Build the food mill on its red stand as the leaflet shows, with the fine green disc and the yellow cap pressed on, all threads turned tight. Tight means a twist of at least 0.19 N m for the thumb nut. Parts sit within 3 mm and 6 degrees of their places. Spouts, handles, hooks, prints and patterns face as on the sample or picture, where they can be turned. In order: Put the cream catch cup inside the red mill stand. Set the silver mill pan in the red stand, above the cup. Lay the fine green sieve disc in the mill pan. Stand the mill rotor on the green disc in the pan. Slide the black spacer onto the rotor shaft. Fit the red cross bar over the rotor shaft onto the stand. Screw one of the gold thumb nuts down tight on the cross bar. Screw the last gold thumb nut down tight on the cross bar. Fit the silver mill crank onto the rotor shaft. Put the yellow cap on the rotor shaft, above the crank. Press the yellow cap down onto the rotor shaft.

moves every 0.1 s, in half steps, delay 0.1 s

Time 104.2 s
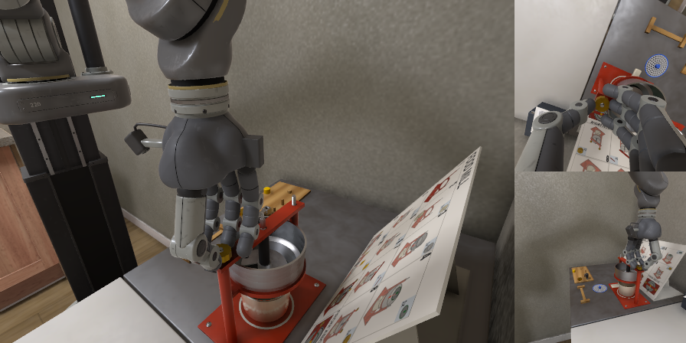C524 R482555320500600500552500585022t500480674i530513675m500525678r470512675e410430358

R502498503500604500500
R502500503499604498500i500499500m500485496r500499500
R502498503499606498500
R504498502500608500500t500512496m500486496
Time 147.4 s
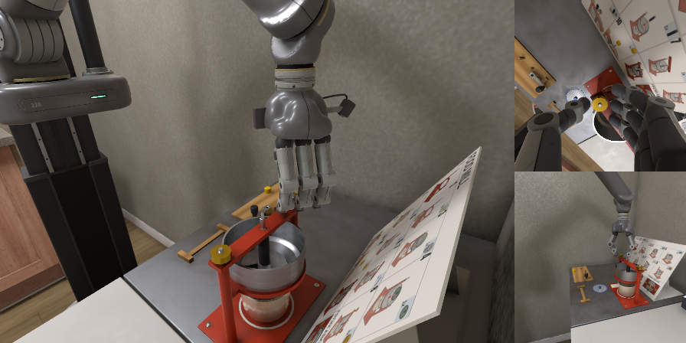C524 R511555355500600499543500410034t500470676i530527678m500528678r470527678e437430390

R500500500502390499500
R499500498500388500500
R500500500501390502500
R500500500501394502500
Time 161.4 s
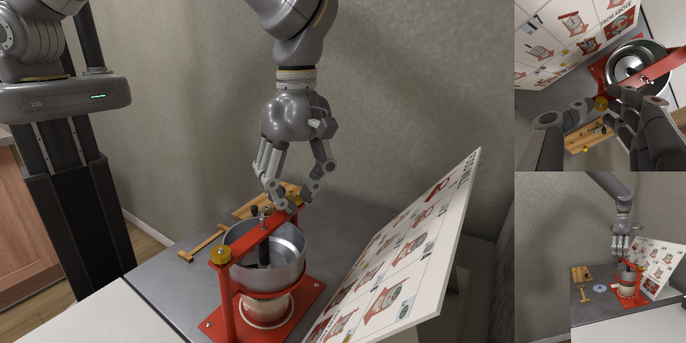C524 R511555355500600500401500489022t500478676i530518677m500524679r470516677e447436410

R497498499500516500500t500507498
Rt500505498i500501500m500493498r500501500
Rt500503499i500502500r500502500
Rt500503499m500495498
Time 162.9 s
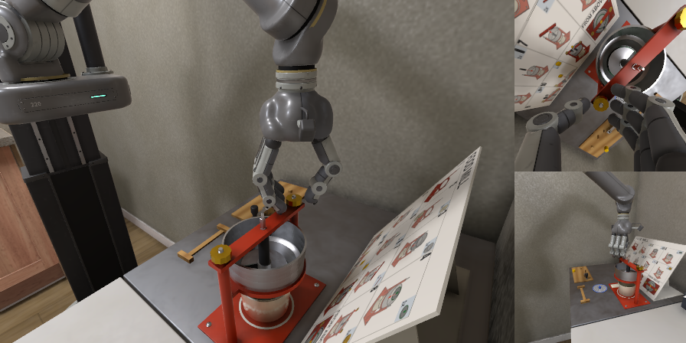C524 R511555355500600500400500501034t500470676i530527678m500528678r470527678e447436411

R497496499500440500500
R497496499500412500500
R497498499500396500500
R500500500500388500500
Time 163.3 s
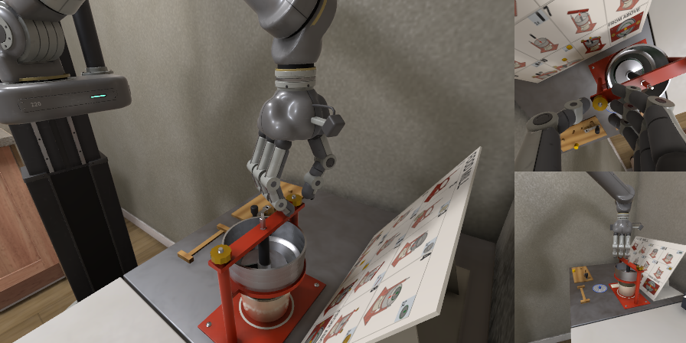C524 R511555355500600500418500443034t500470676i530528678m500528678r470527678e444433406

R500500500500384500500
R500500500500386500500
R500500500502386499500
R500498500503386501500
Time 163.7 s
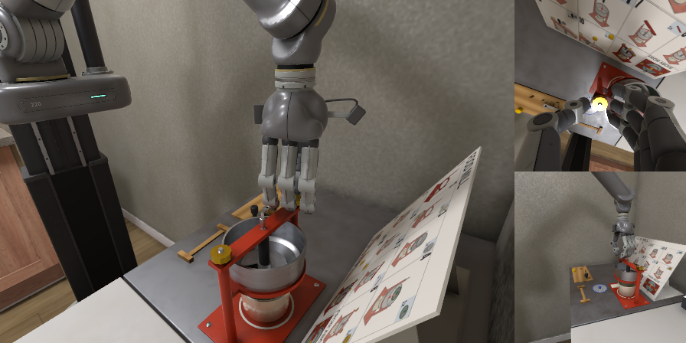C524 R511555355500600500491500400034t500470676i530528678m500528678r470527678e441431397

R499498498500386500500
R500500500500388500500
R498500501500390500500
R500500500500392500500
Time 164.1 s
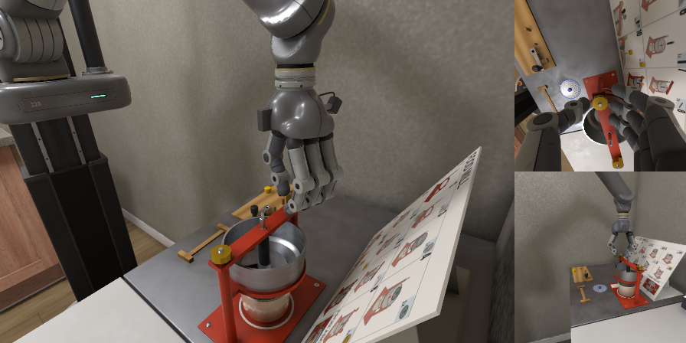C524 R511555355500600499570500429034t500470676i530528678m500528678r470527678e437430390

R500500500501392502500
R498502501501392502500
R500500500500392500500
R499500498500392500500
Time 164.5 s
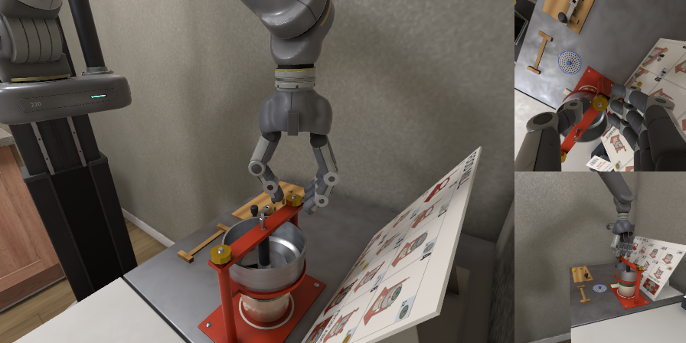C524 R511555355500600499600500504034t500470676i530528678m500528678r470527678e434431383

R500500500501392502500
R500500500501392502500
R500500500502394499500
R498500501502396499500
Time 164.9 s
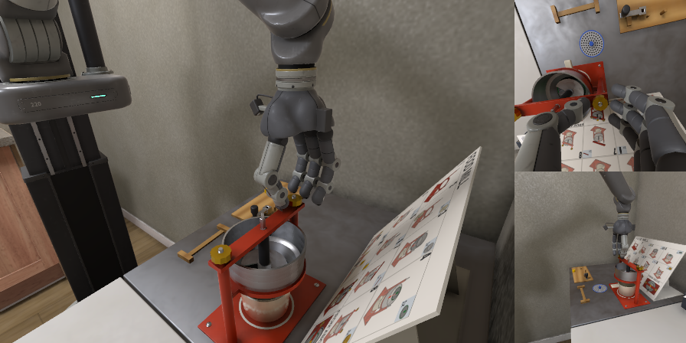C524 R511555355500600500565500576034t500470676i530528678m500528678r470527678e431432377

R499500498500396500500
R500500500500396500500
R500500500500396500500
R500500500500396500500
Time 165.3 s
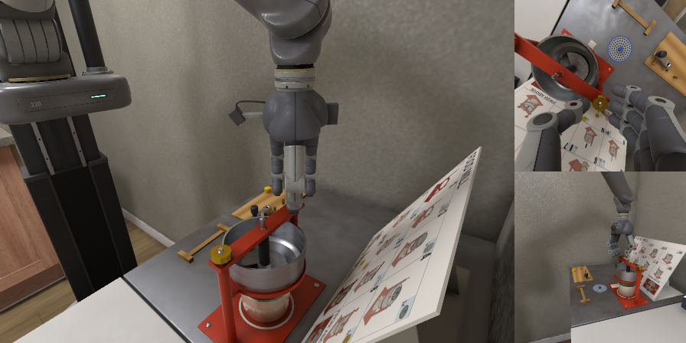C524 R511555355500600500490500600034t500470676i530527678m500528678r470527678e428434371

R498500501500396500500e486518468
R500500500500398500500e474534445
R500500500500406500500e472542442
R501502497500418500500
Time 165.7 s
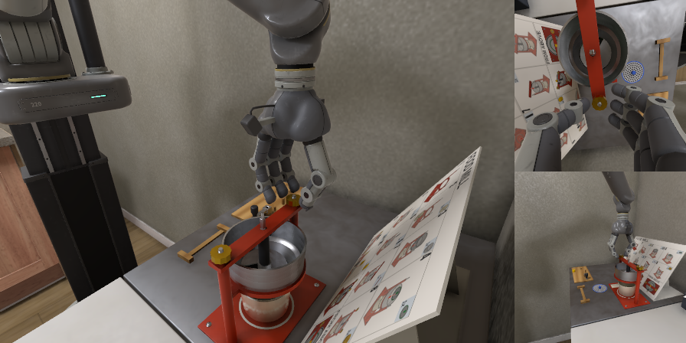C524 R511555355500600500424500565034t500470676i530527678m500528678r470527678e423441361

R502502499500448500500
R501502502500480500500
hold
hold
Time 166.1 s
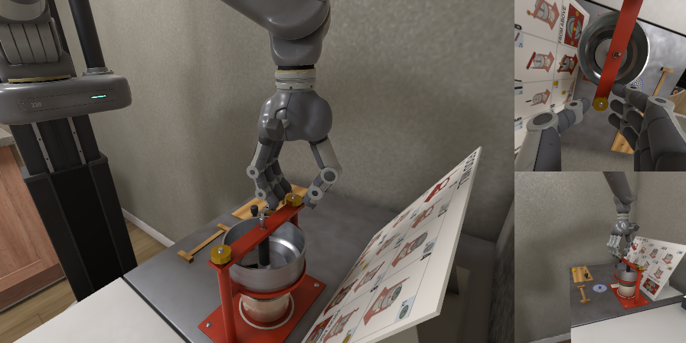C524 R511555355500600500411500545034t500470676i530527678m500528678r470527678e423442360

R500498500t500501500i500498500m500499500r500498500
Rt500505500i500495500m500495500r500495500
Ri500495500r500494500
R502500499500506500500t500505500i500495500m500495500r500494500
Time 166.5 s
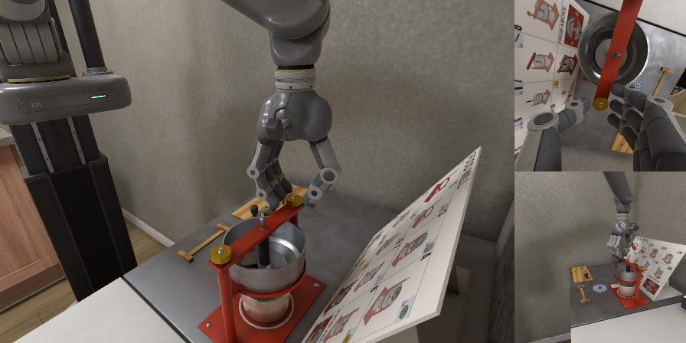C524 R511555355500600500411500545028t500473676i530524678m500525678r470523678e423442360

R502500499500532500500t500505500i500495500m500495500
R500500500500562500500t500501500i500499500m500499500r500499500
R498500501500584500500t500505498i500498499m500497499r500498499e518474534
R498502501500596500500t500511496i500495498m500493498r500495498e528460558
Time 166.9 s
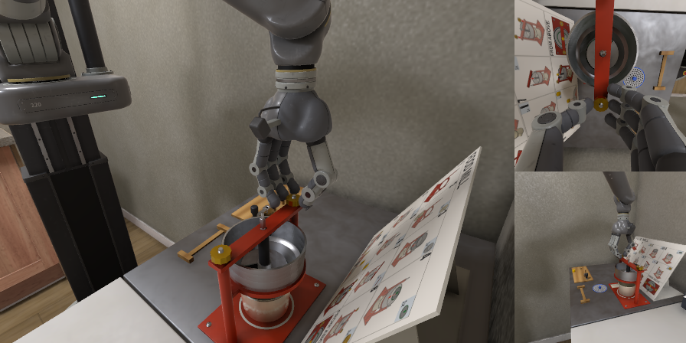C524 R511556355500600500437500578024t500476676i530521678m500524678r470520678e425439364

R500498500500602500500t500516494i500493497m500491497r500493497
R500498500500604500500t500514495m500491497
R497498499500604500500t500515495i500495499m500489497r500494499
R497498502500604500500t500513495m500487496
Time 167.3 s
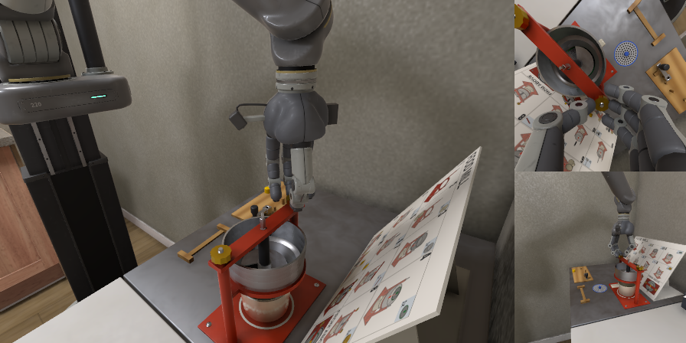C524 R511555354500600500511500599021t500481674i530514675m500525679r470513675e428435372

R498500504500604500500t500511496m500485496
R499500503500604500500t500509497m500487497r500499500
R498502504500606500500t500506498i500501500m500489497r500502500
R499504506500608500500t500503499i500503501m500491497r500503501
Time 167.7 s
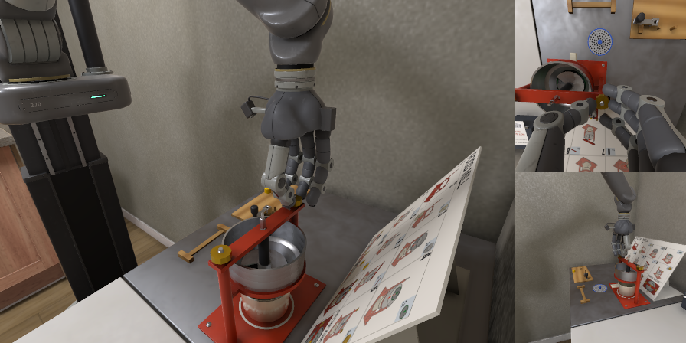C524 R510555354500600500579500562019t500482674i530512676m500524679r470511676e431432377

R498506504500608500500t500499501i500505502m500493498r500505502
R499506506501608502500
R498506508500610500500t500499501m500495499
R499506503500610500500
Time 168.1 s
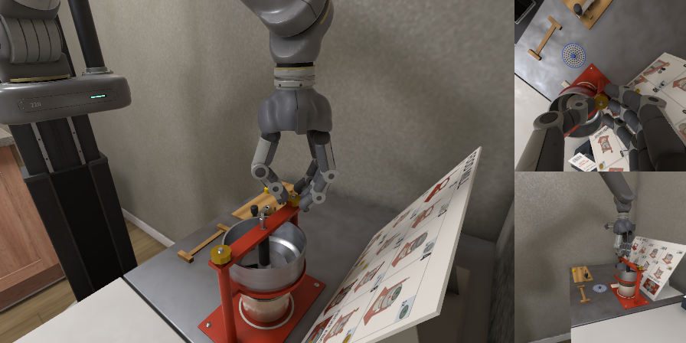C524 R510554354500600499599500483020t500479675i530516677m500523678r470515677e434430384

R501506504502608499500m500496499r500501500
R499506503500608500500i500501500
R499506503500610500500t500502499r500501500
R501506502500612500500t500503499
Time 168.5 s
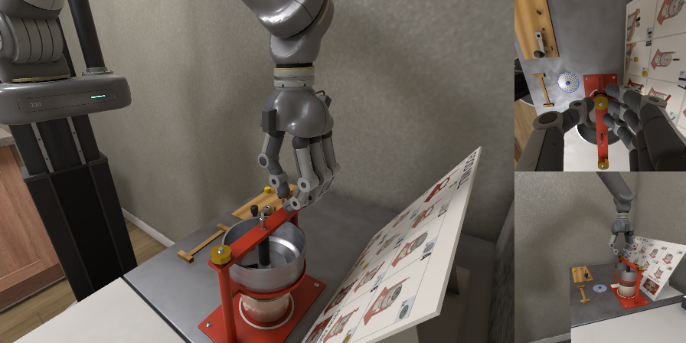C524 R511555355500600500554500416021t500478676i530517677m500523678r470516677e437430391

R500504500500612500500t500504499m500495499
R500502500500612500500t500505499i500499500m500494499r500499500
R497504499500614500500t500506498i500498499m500493498
R500504500500614500500t500506498m500493498r500498499
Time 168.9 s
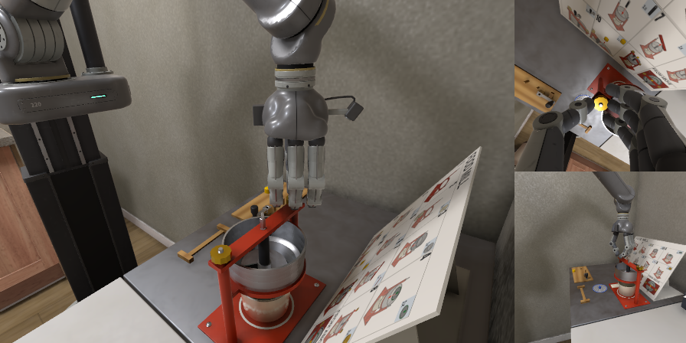C524 R511555355500600500471500404021t500478676i530517677m500523679r470516677e441431399

R500504500500616500500t500505498m500494498
R501502497498614501500m500493498
R501502497498612501500m500493498
R499504498500600500500t500506498m500492498
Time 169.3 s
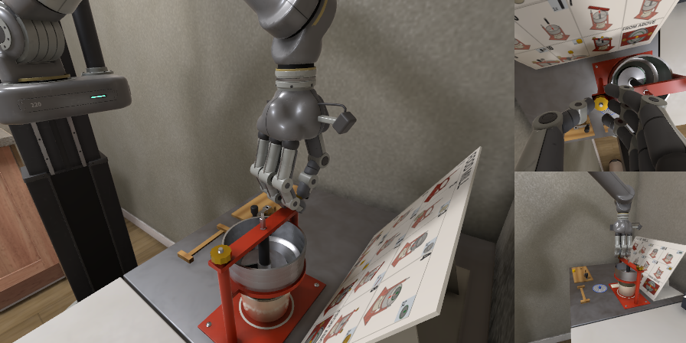C524 R511555355500600500408500461021t500478675i530516677m500524679r470514677e445433407

R498504501500584500500t500507498i500499500m500491498r500499500
R500504500501552502500
hold
R497504499500502500500t500505498m500492497
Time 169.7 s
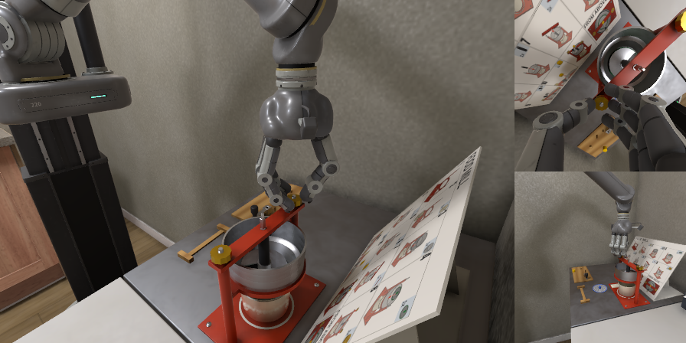C524 R511555355500600500400500501021t500480675i530515677m500524679r470514677e447436410

Rt500503500i500501501m500492498r500501501
Rt500502500m500493498
Rm500494498
Rt500501499m500498499
Rt500500499i500499499m500501500r500499499
Rt500499499i500501499m500502500r500501499
Rt500497500i500503499m500503500r500503499
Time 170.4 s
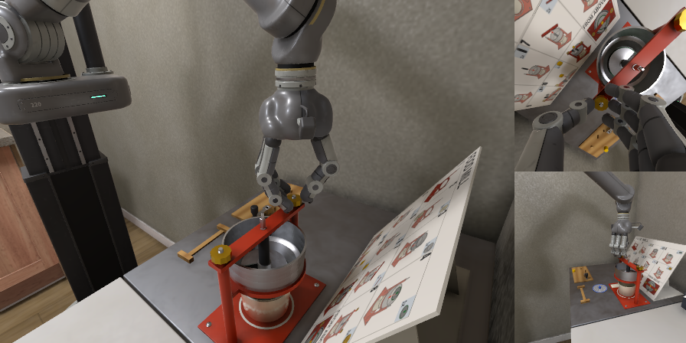C524 R511555355500600500400500502023t500478675i530516677m500525679r470514677e447435411

Rt500496500i500505500m500504500r500505500
Rt500493501i500509501m500504500r500510501
Rt500492500i500508501m500501499r500509501
Rt500496500i500506501r500508501
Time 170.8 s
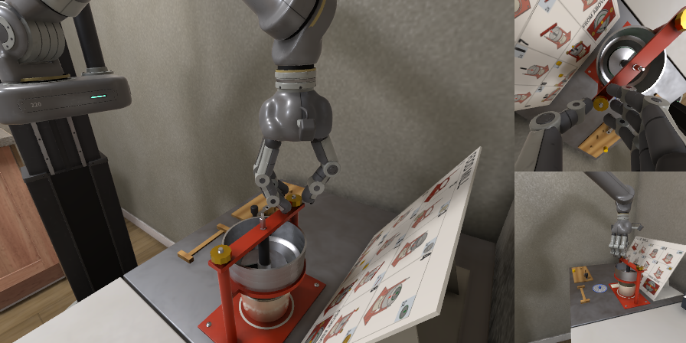C524 R511555355500600500400500501032t500473675i530522677m500529679r470521677e447435411

Ri500504501
R500500500500498500500m500499500
R500498500500478500500
R497496499500450500500
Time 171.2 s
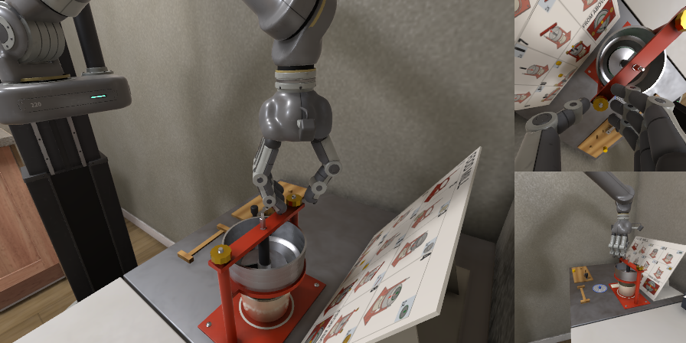C524 R511555355500600500400500498034t500470675i530527678m500528678r470527678e447435410

R497496499500424500500
R497500499500408500500
R500500500500402500500
R500500500500402500500
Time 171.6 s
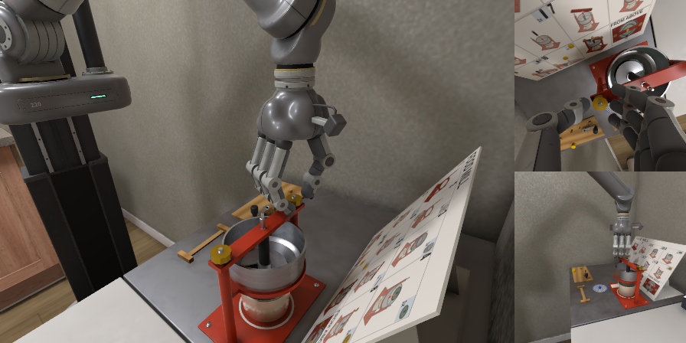C524 R511555355500600500419500442034t500470675i530527678m500527678r470527678e444432404

R500504500495412503500
R499510503488428508500
R501508504490456507500
R501504502497484502500
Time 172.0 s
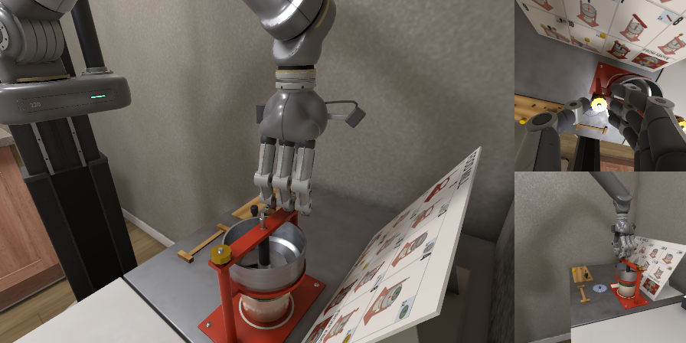C524 R511556355498600494467494406034t500470675i530527678m500527678r470527678e443432403

hold
hold
R499502503t500501500i500498500m500499500r500498500
R501502504t500510500i500489500m500490500r500490500
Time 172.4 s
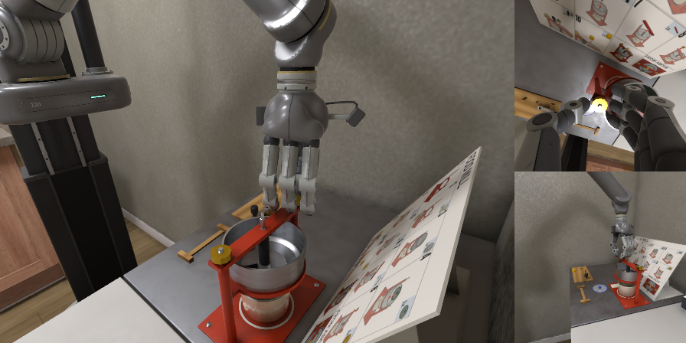C524 R511556355498600493470493405032t500470675i530527678m500526678r470527678e443432403

R501502504500500500500
R501502502500504500500t500510500i500495500m500495500r500496500
R501504502500528500500t500499500m500499500
R501504502500554500500t500509496i500496498m500493497r500496498
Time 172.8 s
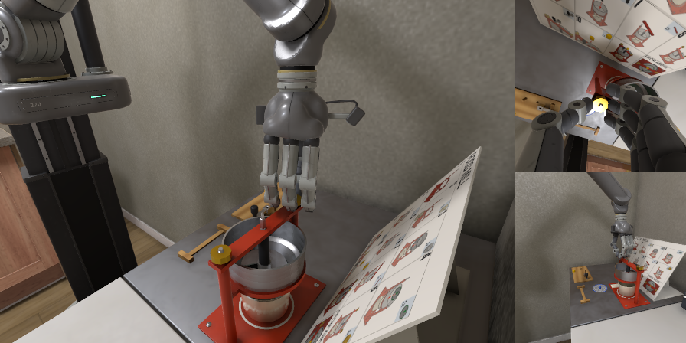C524 R511556355497600493467492406023t500477676i530518678m500523679r470519678e444432404

R502504499502578499500t500519491i500490496m500486495r500490496
R500504500502592499500t500528487i500485494m500482494r500486495
R499502498500586500500t500525489i500489496m500482494
R498502497500570500500i500493498m500480494r500493498
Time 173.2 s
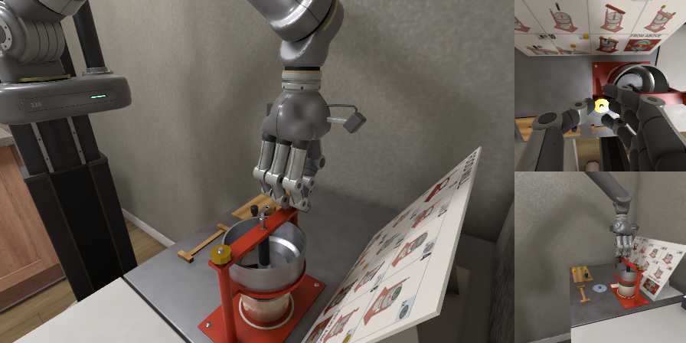C524 R512556356494600495421493440020t500481674i530508674m500525678r470509674e447436408

R497504495500542500500m500476492
hold
Ri500498500m500475492r500498500
hold
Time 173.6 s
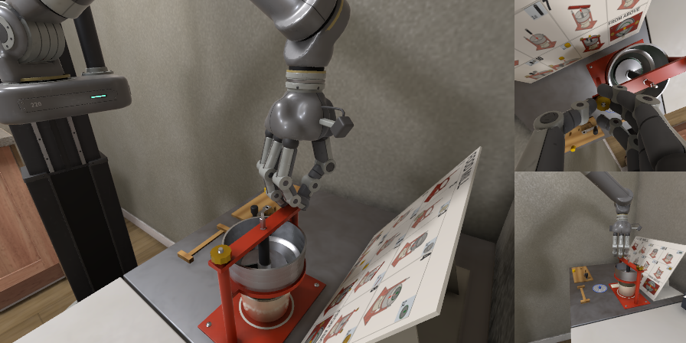C524 R512556356493600496408492461020t500482674i530503673m500526678r470504673e448438410

hold
R496502491502528499500
R496502491502552499500
R496502491499552498500
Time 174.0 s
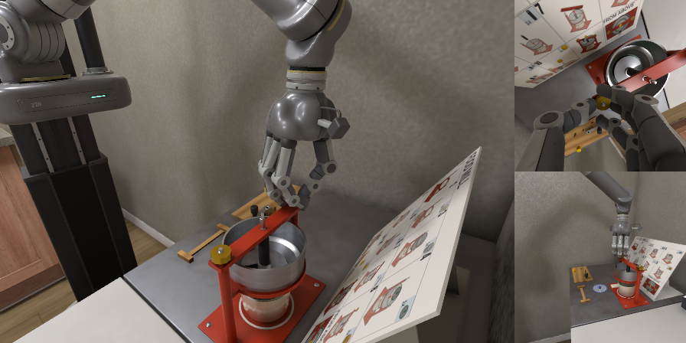C524 R512556356493600498403492478020t500482674i530502673m500526678r470503673e449439410

R495504492499540498500
R494504494502524499500m500474491
hold
hold
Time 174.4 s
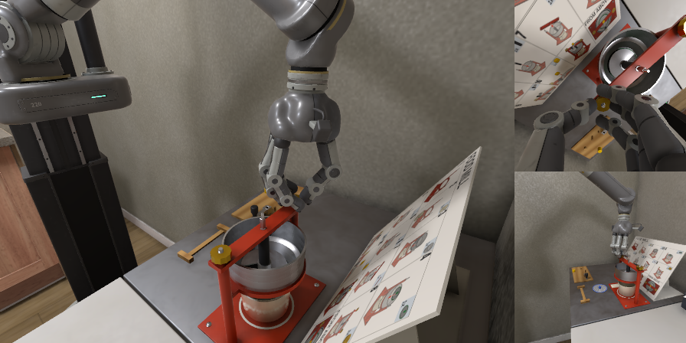C524 R512556355493600500400493496020t500483674i530502673m500526679r470503673e450440411

R492504496500528500500
R492504496500552500500
R492504496500552500500
R493502497500542500500
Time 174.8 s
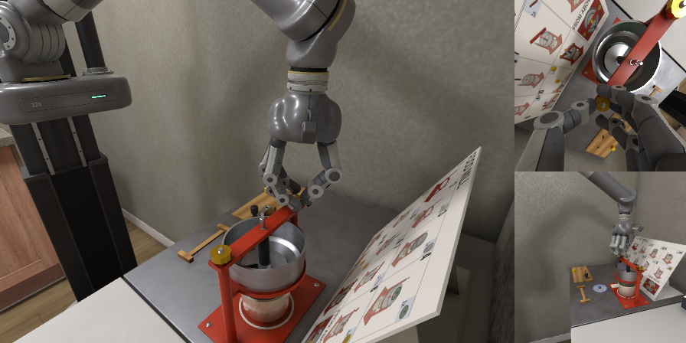C524 R512556355493600501403493522020t500482674i530502673m500526679r470503673e450442412

R493502497500526500500
hold
R491502494
hold
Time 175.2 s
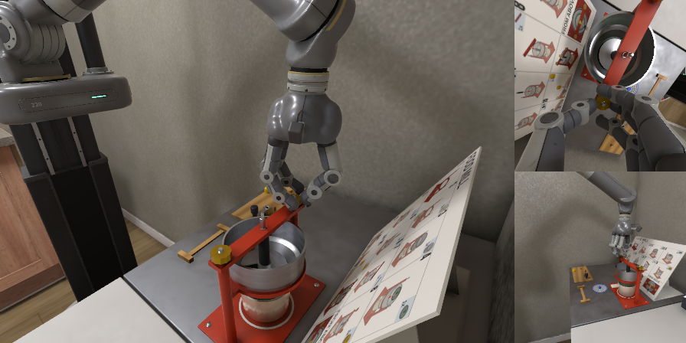C524 R512556355494600502405493532019t500483674i530502673m500525679r470503673e451442413

hold
R490502492501528502500t500521491m500473490
R490502492501552502500
R489502490498552501500
R489502490498540501500
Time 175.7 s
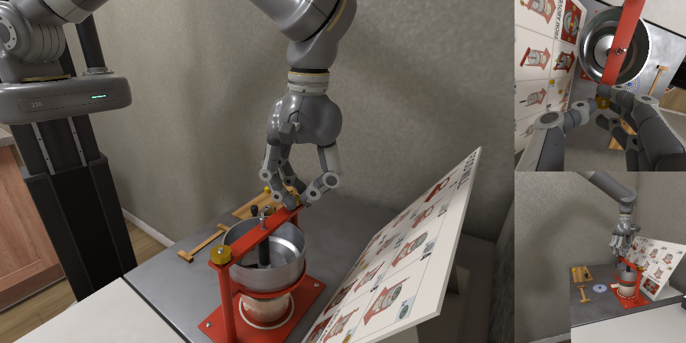C524 R513556356494600504415493552018t500483674i530502673m500525679r470503673e452444414

R487502492500524500500
Rt500520491
Rt500519492r500501500
R487502492499504503500
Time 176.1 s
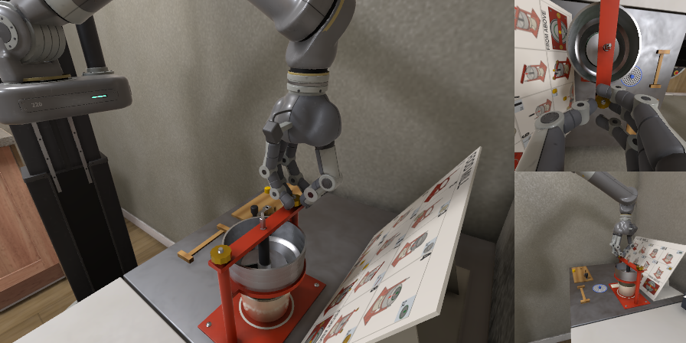C524 R513556356495600505423493563018t500483674i530501672m500524679r470503673e452444414

Rt500518493i500501501m500475491r500501501
Rt500517493i500502501
Rt500513495m500481494
Rt500505498i500501500m500493498r500500499
Rt500499500m500501500
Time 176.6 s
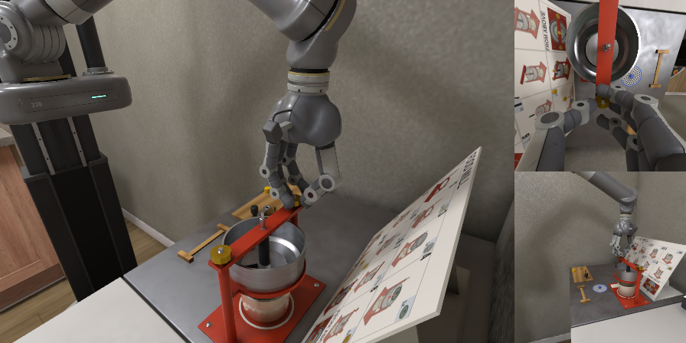C524 R513556355495600505423493564019t500482674i530501672m500525679r470504673e452444414

R487504492t500498500i500502500m500502500r500502500
Rt500498499i500504500m500503499r500504500
Rt500498499i500505500m500504499r500505500
Rt500488500i500521503m500509499r500519503
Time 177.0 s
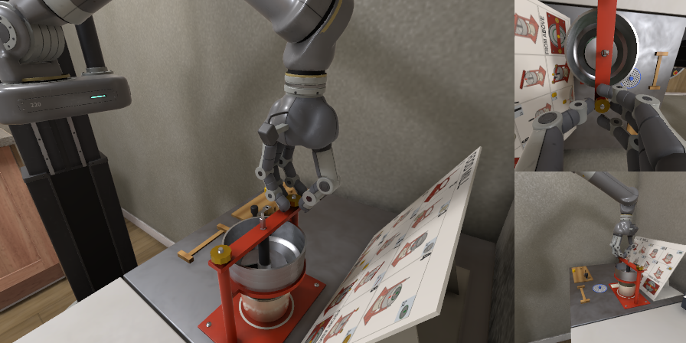C524 R511557354494600505424493564026t500478674i530505672m500528678r470507673e452445414

Rt500486501i500522505m500505500r500520505
Ri500520504m500501500r500518504
Rt500496501i500511503m500497500
Ri500506501r500505501
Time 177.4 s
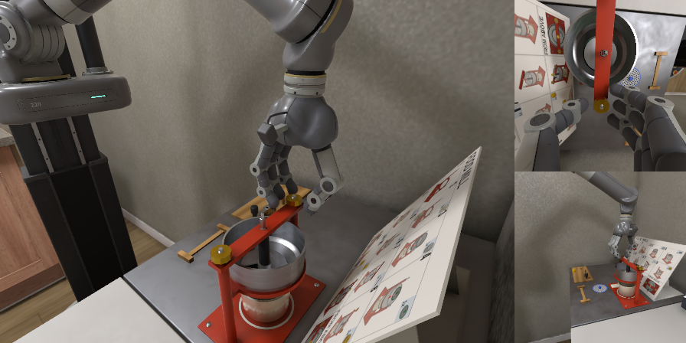C524 R511557354494600505424493565042t500466675i530527677m500532678r470527677e452445414

Ri500503501r500503501
R500496500t500501500
R500476500t500501500
R498454504500496500500
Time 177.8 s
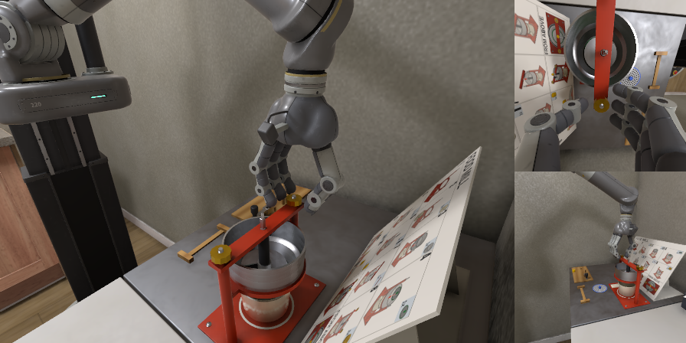C524 R511555354494600505424493565040t500467676i530530678m500530678r470530678e452443414

R489448519500480500500
R482458538500464500500
R479478552500452500500
R476498559500444500500
